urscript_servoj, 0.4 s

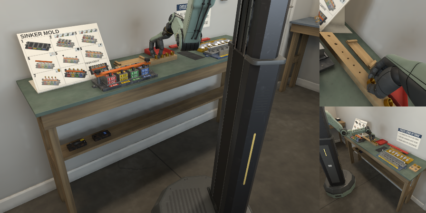R joints 90 32 68 28 -73 -47, 190 -663 909, 2 -1 -100, 72 -70 2, 13, tips 20 41 148, 30 73 150, 8 74 149, -13 49 77. Torso joints 725. Base. Camera 336 900 1420, -9 -87 -49, -99 11 -1
servoj([1.5646, 0.5527, 1.1948, 0.4817, -1.2773, -0.8221])
rq_move(225)
set_thumb([0.020, 0.041, 0.148])
set_index([0.030, 0.073, 0.150])
set_middle([0.008, 0.074, 0.149])
set_ring([-0.013, 0.049, 0.077])
set_torso([0.725])
set_base([0.000, 0.000, 0.0000])

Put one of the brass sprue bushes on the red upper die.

servoj([1.5642, 0.5527, 1.2149, 0.4788, -1.2945, -0.8121])
rq_move(255)
set_thumb([0.020, 0.050, 0.145])
set_index([0.030, 0.067, 0.148])
set_middle([0.008, 0.068, 0.147])
set_ring([-0.013, 0.049, 0.072])
set_base([0.000, 0.000, -0.0002])
